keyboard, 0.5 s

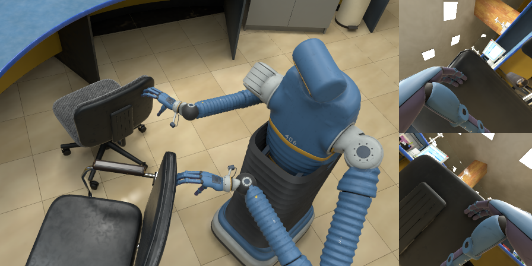R -132 1468 1366, -65 66 36, -58 -75 32, 116, tips 15 -27 139, 23 111 142, 6 111 142, -12 111 137. L 59 1311 785, -77 64 -1, 64 77 1, 116, tips 15 27 139, 25 -111 142, 6 -111 142, -11 -112 137. Camera 2123, 7 77 63, 100 -8 0

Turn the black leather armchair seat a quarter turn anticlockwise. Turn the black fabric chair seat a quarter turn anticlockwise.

R> d24 f1 w113 e1 j1 ring 2 -2 0 L> a48 f1 w99 e1 j1 index -2 2 1
